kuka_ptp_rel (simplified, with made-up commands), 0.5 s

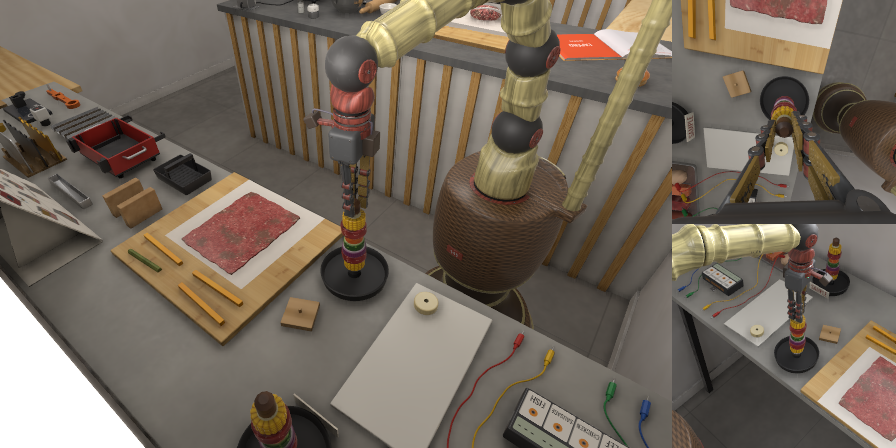R joints 0 9 17 78 1 75 -116, 620 4 229, 0 1 -100, -90 -43 -1, 24. Torso joints 96. Base. Camera 1024 493 759, -43 -59 -68, -78 62 -4

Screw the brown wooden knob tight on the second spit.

PTP_REL {A1 -0.06, A2 -0.05, A3 0.08, A4 0.00, A5 0.00, A6 -0.19, A7 64.11}
GRIP(0.0)
